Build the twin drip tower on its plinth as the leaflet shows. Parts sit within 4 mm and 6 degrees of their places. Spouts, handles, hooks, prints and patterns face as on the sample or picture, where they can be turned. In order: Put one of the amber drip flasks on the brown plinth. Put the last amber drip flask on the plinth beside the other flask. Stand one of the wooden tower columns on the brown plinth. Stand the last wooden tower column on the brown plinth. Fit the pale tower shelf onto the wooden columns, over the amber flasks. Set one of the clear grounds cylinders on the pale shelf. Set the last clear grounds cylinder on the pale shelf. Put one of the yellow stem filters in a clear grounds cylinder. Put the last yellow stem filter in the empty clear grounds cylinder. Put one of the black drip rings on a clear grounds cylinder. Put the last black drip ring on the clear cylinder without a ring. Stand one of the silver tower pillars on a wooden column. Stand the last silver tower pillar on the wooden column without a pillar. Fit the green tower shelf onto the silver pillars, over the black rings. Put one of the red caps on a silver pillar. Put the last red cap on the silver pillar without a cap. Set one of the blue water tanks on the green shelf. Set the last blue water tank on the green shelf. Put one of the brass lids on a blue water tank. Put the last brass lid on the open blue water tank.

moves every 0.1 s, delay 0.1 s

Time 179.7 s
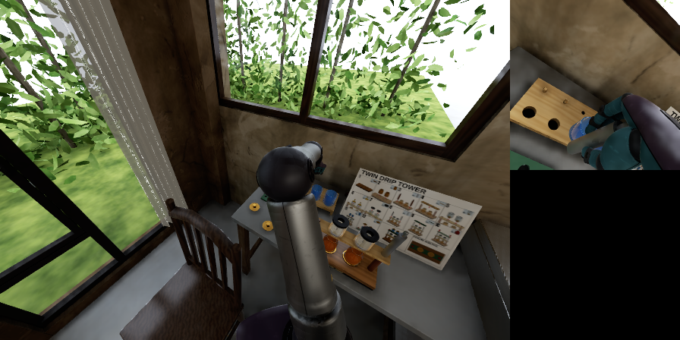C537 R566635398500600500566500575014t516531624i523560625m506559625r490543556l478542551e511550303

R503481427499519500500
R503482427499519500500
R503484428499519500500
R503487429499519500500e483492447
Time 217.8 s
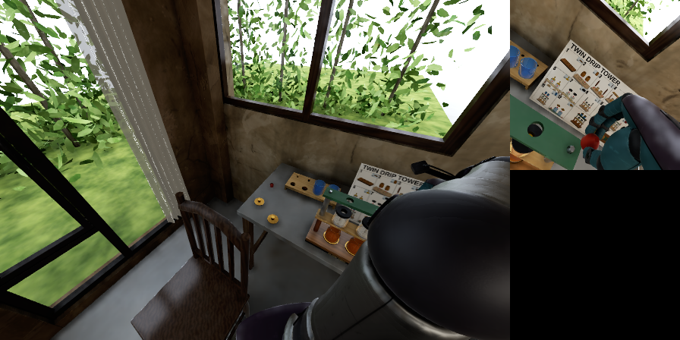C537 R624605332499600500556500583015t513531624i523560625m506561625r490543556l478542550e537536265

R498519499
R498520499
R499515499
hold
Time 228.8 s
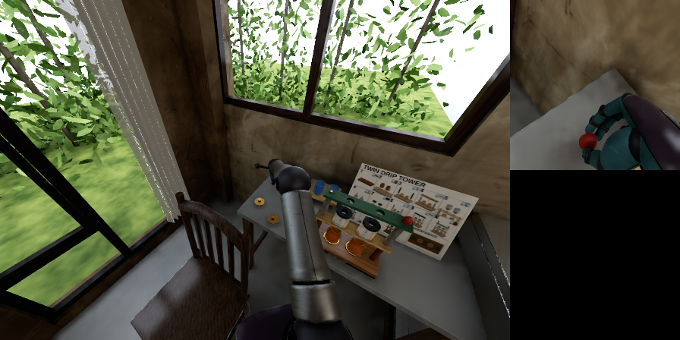C537 R532678444499600500528500596015t515531624i524562626m506560625r491540559l479539554e528580337

R525448454499508500500t504532486i497481493m499485493
R526448453499508500500i497481492m499485492l500501499e506448459
R527449451499509500500t505532486r500501499l500501499e506452457
R527450451499509500500
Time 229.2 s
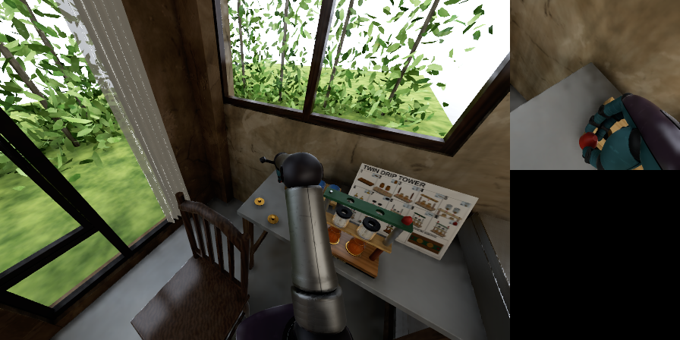C537 R540660429499600500537500593014t514531624i524562626m505560625r490541557l479540552e530562324

R527451450499509500500
R527452450499509500500m501486493r500502499l500501499
R528452450500509500500
R527452449500509500500
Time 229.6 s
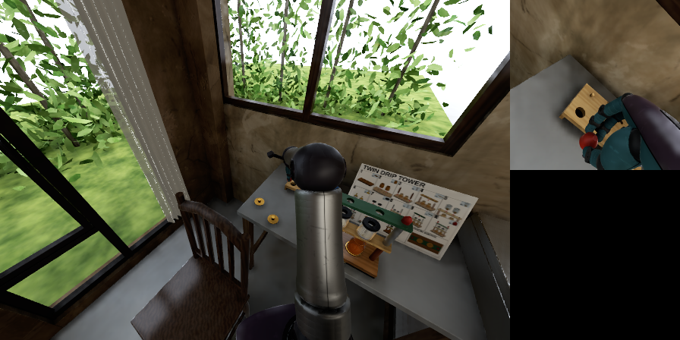C537 R548644413499600500546500589014t515531624i524562626m505559624r490542556l478541551e531549307

R528453449500509500500
R528453449499509500500
R529454449499509500500
R529455448499509500500
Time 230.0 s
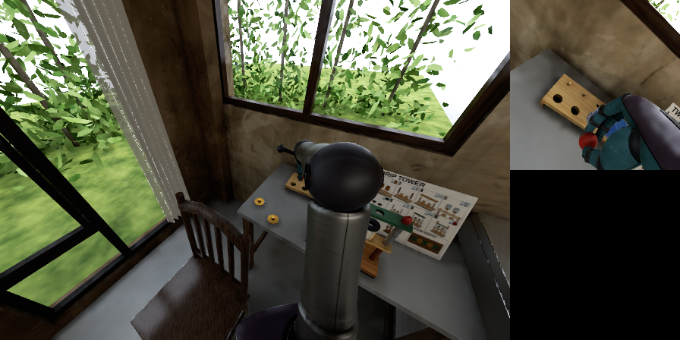C537 R556630399499600500554500584014t515531624i524562626m505559624r490543556l478542551e532542294

R529457447499509500500
R530459446499509500500
R529464447499509500500
R527472450500509499500
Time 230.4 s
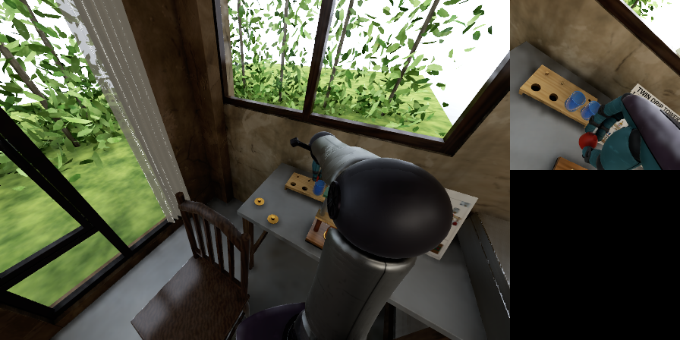C537 R567614379499600500564500577014t515531624i524562626m505559624r490543556l478542551e533536271

R521488460500507500500
R515502472499505500500
R508507485
hold
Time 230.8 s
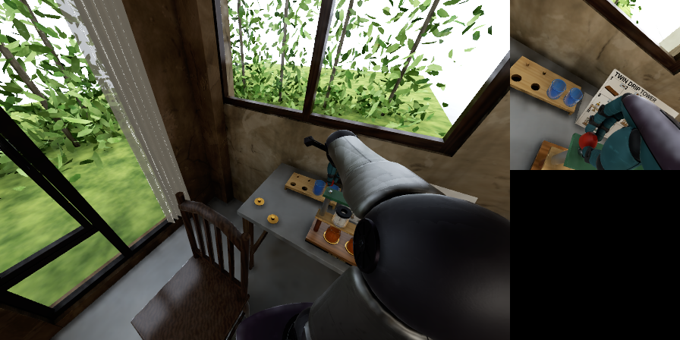C537 R574610367499600500570501572014t515531624i524562626m505559624r490543556l478542551e534536263

hold
R501500499
hold
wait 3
R500500500
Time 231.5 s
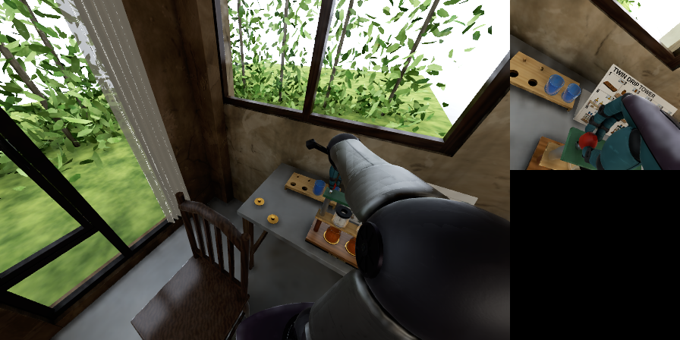C537 R574611366500600499570501571014t515531624i524562626m505559624r490543556l478542551e534536262

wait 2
R501508499501500499500
R502515498502500499500
R502517498
R501514498
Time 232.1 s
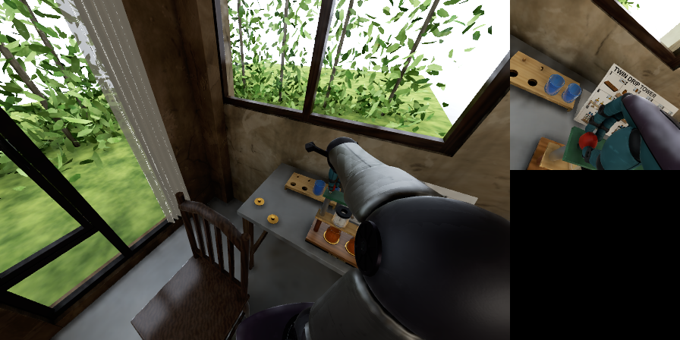C537 R575615366500600500570499571014t515531624i524562626m505559624r490543556l478542551e534536263

R500511499
R500511498i496480492m500487494
R500514499
R501517499
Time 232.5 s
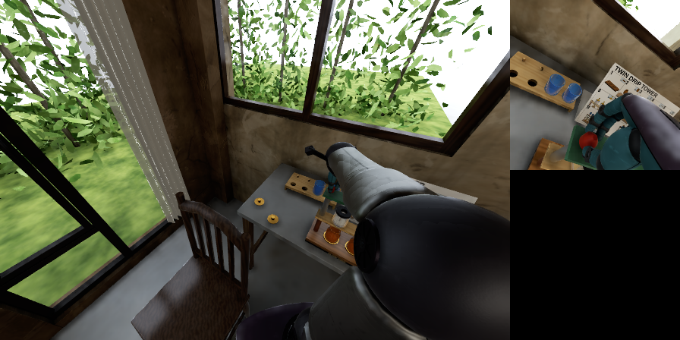C537 R575616366501600502570498572014t515532624i523562626m505560624r490543556l478542551e534536264

R501517499t504532486i498481493m500486493
hold
R500506499
R499503498
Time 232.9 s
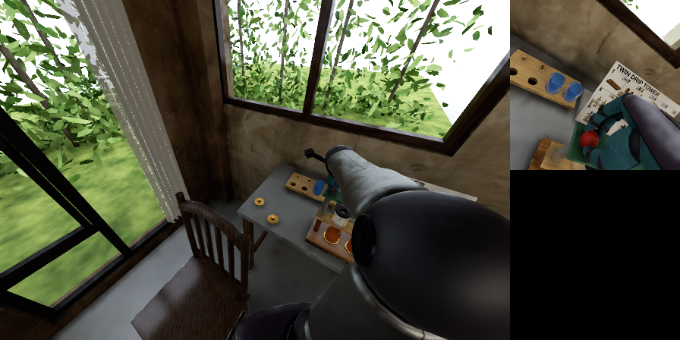C537 R575619366501600502570498571013t515532624i525562626m506559624r490543556l478542551e534536265

R499501499499500500500
R500500499
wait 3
Rt502517494i497490497m500493497
Rt501500500i500499500m500499500
Rt500498500i500502500m500502500
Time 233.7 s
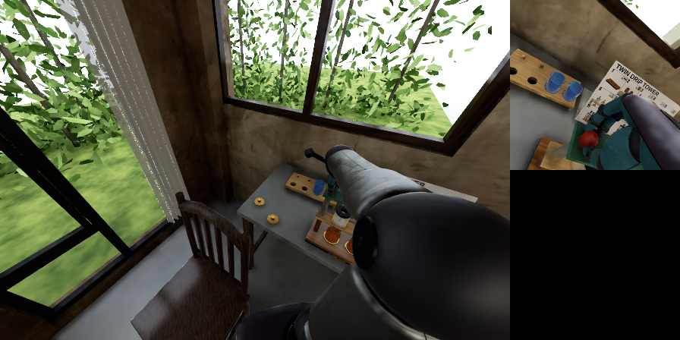C537 R575618366501600501570499571014t515532624i525563626m506559624r490543556l478542551e534536264

Rt500497500i501504500m500504500
Rt500495500i500507499m500507500r500499502l500499501
Rt500495500i499505499m500508501r500497503l501498505
Rt500497501i498502500r500498506l500499504
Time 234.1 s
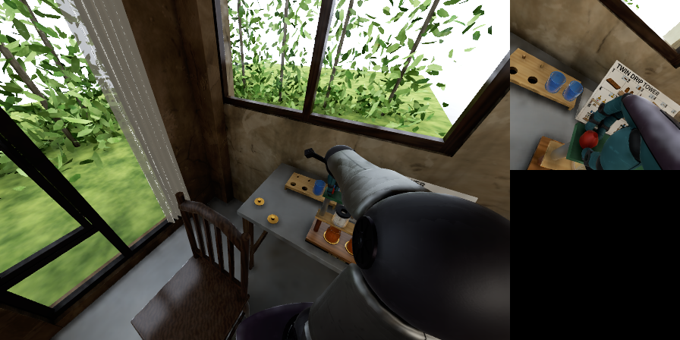C537 R575619366501600501570499571024t515527624i525568626m506564624r490542557l478541551e534536264

Rm500502501r500499504l501498504
R498495501r500500503l500499504
R496486503499500501500i500499500r500500502l501499504
R495478504r500500502l500500504
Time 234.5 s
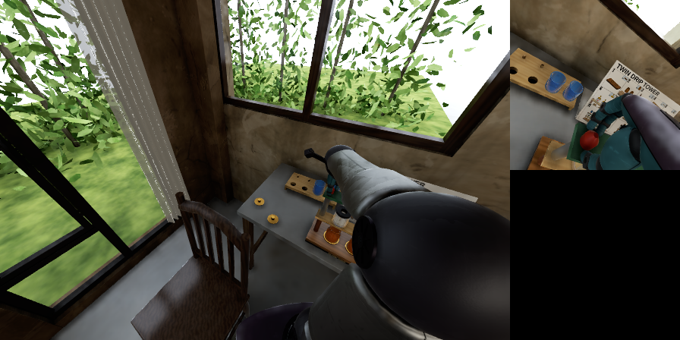C537 R574618366501600501570499571028t515525625i524569626m506568625r490540562l478539557e534536264

R496473503r500500502l500500502
R498477501r500500502l500500501
R500485499r500500502
Rr500500502
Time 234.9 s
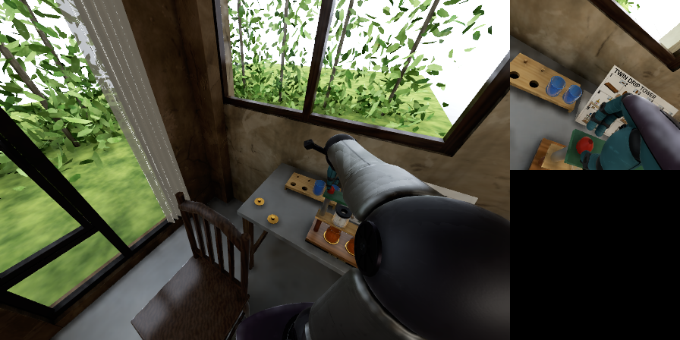C537 R573610367500600500570500571028t515525625i524568626m506568625r490540564l478539559e534536262

R501498499
hold
hold
Rt500507500i500494500m500495500
R501501499
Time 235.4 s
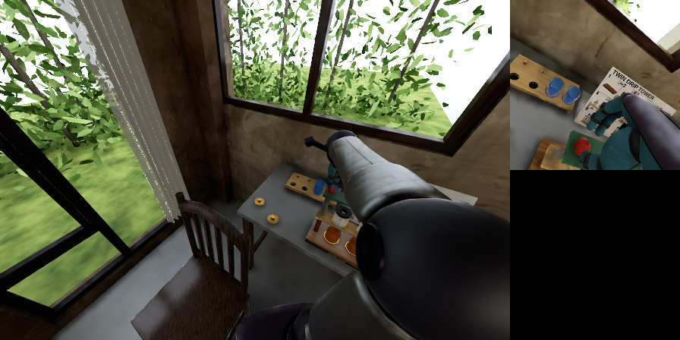C537 R573609367500600500570500571026t515526625i524567626m506567625r490540566l478539559e534536262

R501503499i500494500m501495500
R501506499t500506500i500493500m501495500
R501513499t500506500i500494500m500495500
R501520499t500506500i500493500m500495500
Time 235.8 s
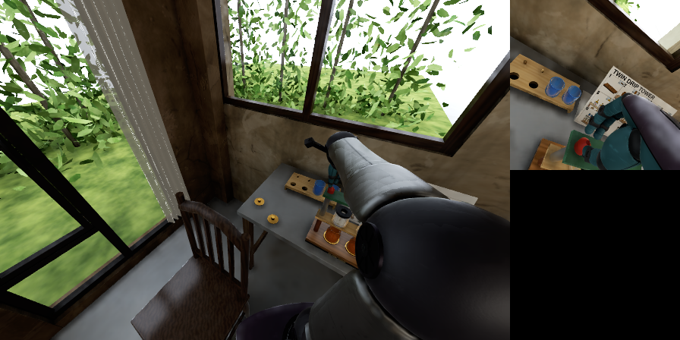C537 R573611367500600500570500571010t515534625i524559626m507560625r490540566l478539559e534536263

R502523498t500506500i500493500m500494500
R504520497t500506500i500493500m500497500
R503516496t501508497i499496498m499495498
Rt501510496i499497498m499494497r500500499l501500499
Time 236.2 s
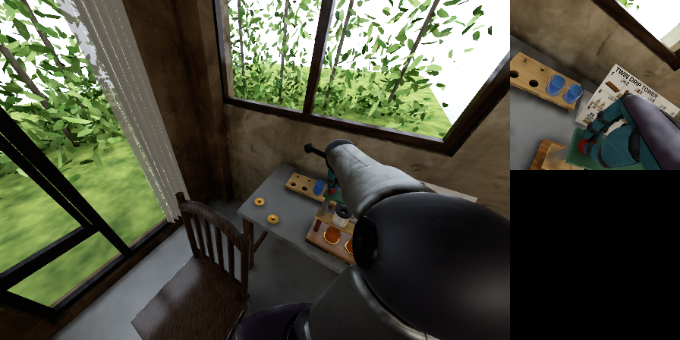C537 R574615367500600501570499572005t515536626i524552626m507560627r490540566l478539559e534536264

R502515497r500500498l501500498
hold
Ri499499499r500500498
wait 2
R502507497t501504499i500499500m500496498
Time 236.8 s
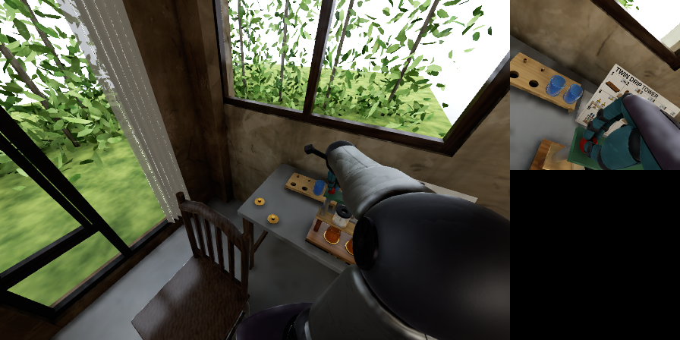C537 R574616367500600502570499572004t514538624i524552625m506563627r490540563l479539557e534536264

R502501497t500499500i500499500m500499500r500500501
R502496498t500497500i500502500m500502500
R502493499t500495500i500504500m500504500
R502493499t500493500i501510500m500506499l500500501
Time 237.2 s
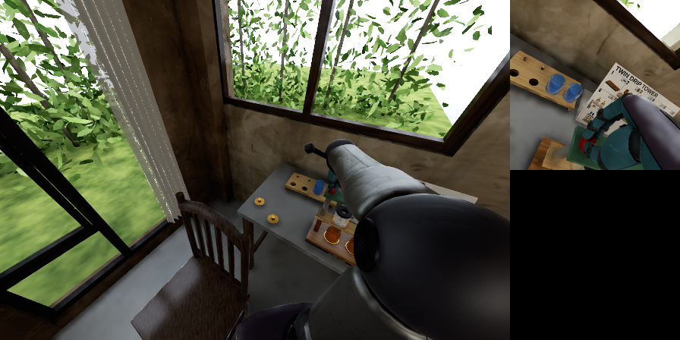C537 R574615366500600500570500571009t515536624i524554625m506564627r491540564l479539557e534536263

Rt500493500i500509500m500501499r500500501
Rt500496501m500498499l500500502
Rr500500502
Rm500498499
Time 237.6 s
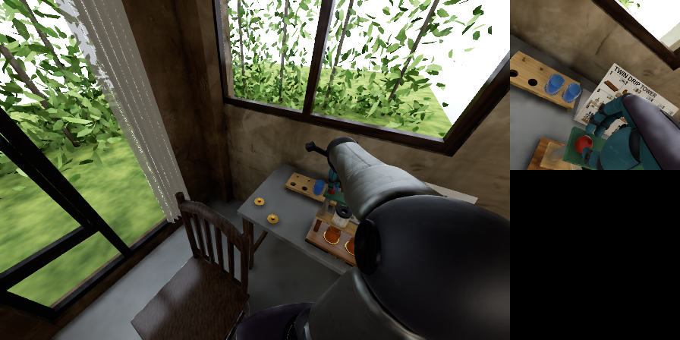C537 R574613366500600500570500571019t515530625i524563625m506565626r491540566l479539559e534536263

Ri500501501
R500494499t500489500i500512501m500511500
R501484500t500477499i500524500m500523500
R503476504500499500500t500477500i500523500m500523500
R508472511500497500500
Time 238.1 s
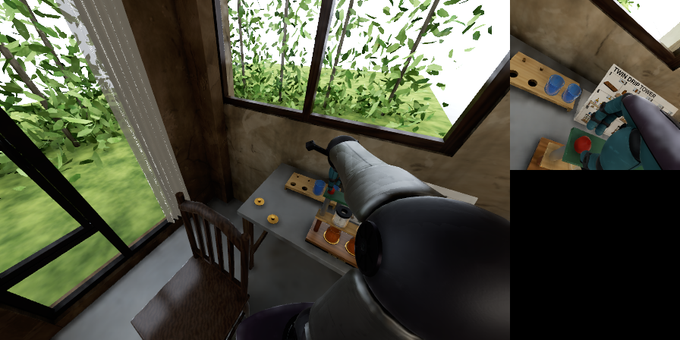C537 R574611366500600500570500571048t515516625i524579626m506579626r491540566l479539560e534536262

R516479521500493500500t500493500
R524492533500490500500
R530508541500487500500
R533521546501486500500
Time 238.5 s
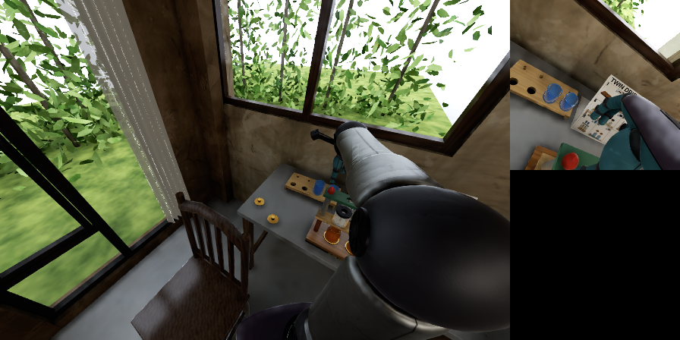C537 R580605374500600499564501577068t515505625i524588626m506589625r491540566l479539560e534537272

R534530547501485500500
R534535546501486500500
R533538545501486500500
R532540543501486500500
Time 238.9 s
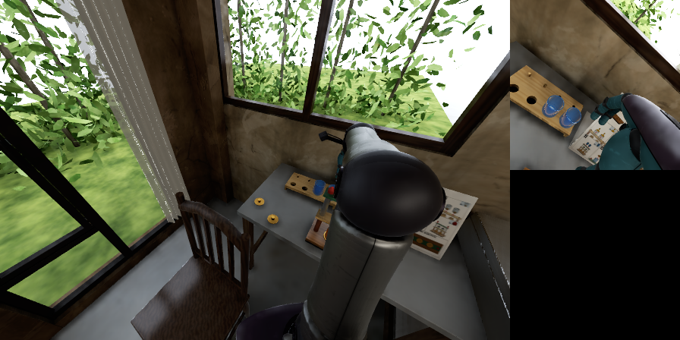C537 R591615390500600499550501587069t515505625i524588626m506589625r491540566l479539560e541541291

R531543541501487500500
R529546539501488500500
R527549537501488500500
R524552534501489500500
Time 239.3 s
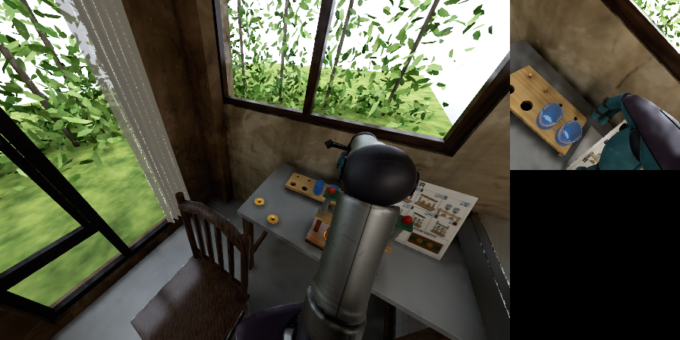C537 R601629404500600499536501593069t515505625i524588626m506589625r491540566l479539560e553551306

R520554528501491500500
R516555522501493500500
R511550515501495500500
R506541509
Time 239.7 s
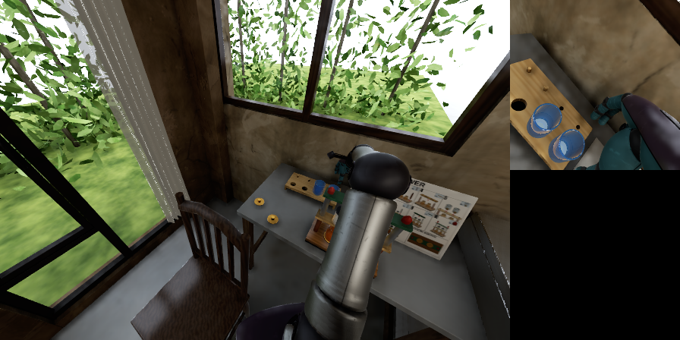C537 R607647413500600499526501596069t515505625i524588626m506589625r491540566l479539560e564562316

R503528503
R500514501
hold
R499501499
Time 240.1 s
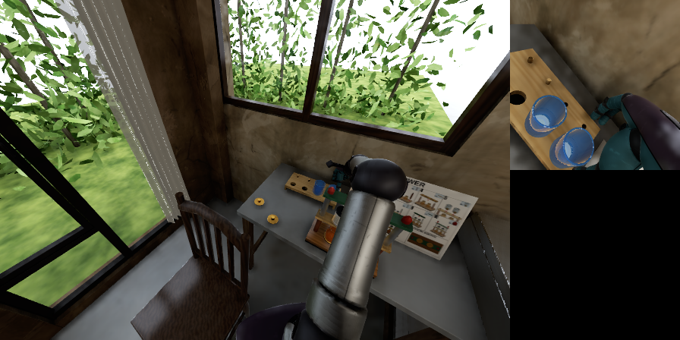C537 R608656415500600500525500597069t515505625i524588626m506589625r491540566l479539560e567565318

hold
hold
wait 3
R499498498
hold
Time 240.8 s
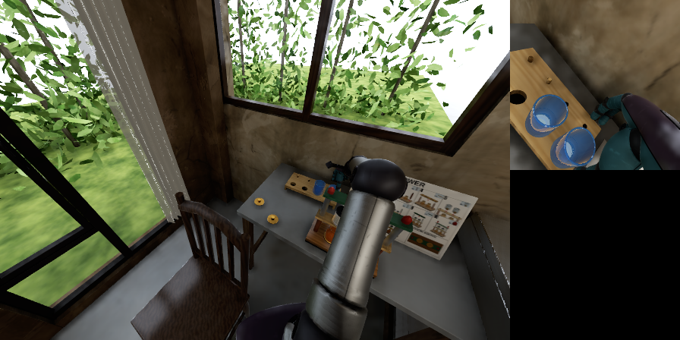C537 R608657415500600500525500597069t515505625i524588626m506589625r491540566l479539560e567565318

hold
R499499499
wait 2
R499508499
R499517500
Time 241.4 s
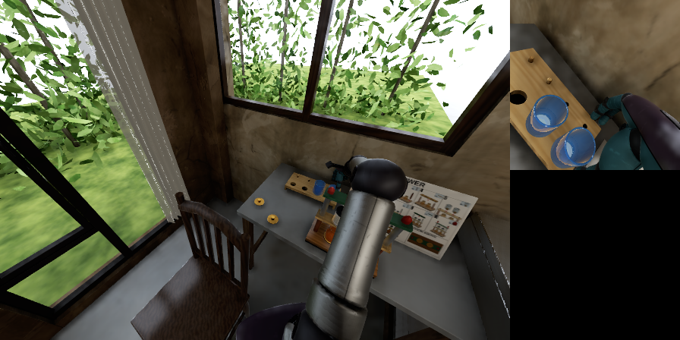C537 R608657415500600500525500597069t515505625i524588626m506589625r491540566l479539560e567565318

R499526500
R499529500
R499527499
R499520499
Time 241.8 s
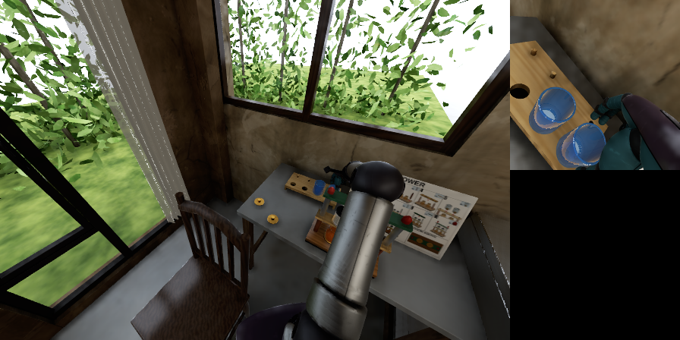C537 R608666415500600500525500597069t515505625i524588626m506589625r491540566l479539560e569569320

R500512498
hold
hold
hold
